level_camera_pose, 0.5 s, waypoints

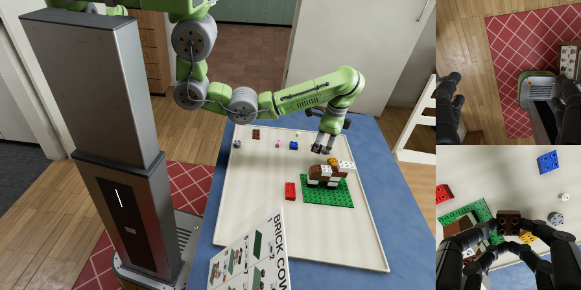R 373 605 700, 0 100 1, 48 -1 88, 24, tips 19 -20 146, 18 21 146, -18 4 145, -18 -5 145. L -459 583 1316, 0 100 0, 95 0 -32, 126, tips 18 74 147, 18 -74 147, -18 -74 147, -18 74 147. Base. Camera 1580, 1 65 76, 100 -1 0
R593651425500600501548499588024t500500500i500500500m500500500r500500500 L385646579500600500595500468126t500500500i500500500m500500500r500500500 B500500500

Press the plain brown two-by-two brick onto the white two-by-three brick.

R606640405500600500517500599010t500531484i500456473m500462469r500539469
